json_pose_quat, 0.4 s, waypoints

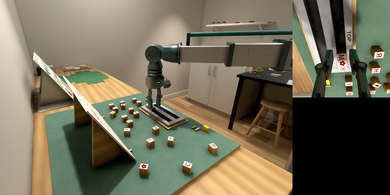R 506 -574 70, 0 0 -100, 100 -5 0, 32. Base. Camera 899 -44 370, -51 -77 -38, -83 55 -1
{"arm": {"position": [0.506, -0.574, 0.070], "rotation": [0.001, -0.724, -0.689, 0.000], "gripper": 0.032}, "base": [0.000, 0.000, 0.000]}

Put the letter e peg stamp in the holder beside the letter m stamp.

{"arm": {"position": [0.506, -0.464, 0.089], "rotation": [0.000, -0.904, -0.428, 0.000]}}
